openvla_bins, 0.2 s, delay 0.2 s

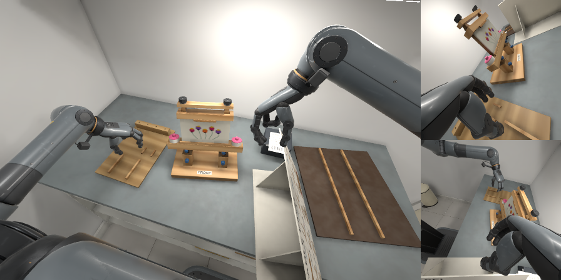R 158 0 456, 14 92 37, -81 -11 58, 36, tips 16 21 124, 26 73 124, 6 73 125, -13 40 67. L -313 29 695, 0 65 76, -83 42 -36, 57, tips 17 -10 124, 27 -83 125, 6 -83 125, -13 -40 66. Base. Head 17 49. Camera 684, 0 -66 -75

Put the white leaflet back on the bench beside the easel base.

135 154 122 147 114 99 96 128 128 128 128 128 128 128 128 128 128 128 128 128 128 128 128 129 128 149 128 128 128 128 128 128 128 128 128 128 128 128 128 128 128 128 128
